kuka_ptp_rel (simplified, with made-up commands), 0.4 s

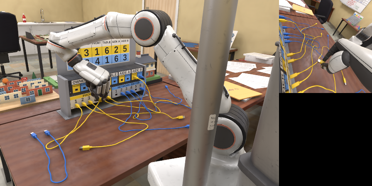R joints -44 37 69 -71 133 113, 535 303 135, 17 -8 -98, -41 -91 1, 0, tips 21 49 176, 23 78 178, 9 64 89, -14 61 79, -31 59 72. Torso joints 369. Base. Camera -389 388 508, 90 -26 -36, -27 -96 2

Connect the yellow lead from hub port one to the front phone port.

PTP_REL {A1 -1.53, A2 -9.35, A3 10.36, A4 1.02, A5 -14.67, A6 -6.26}
GRIP(0.0)
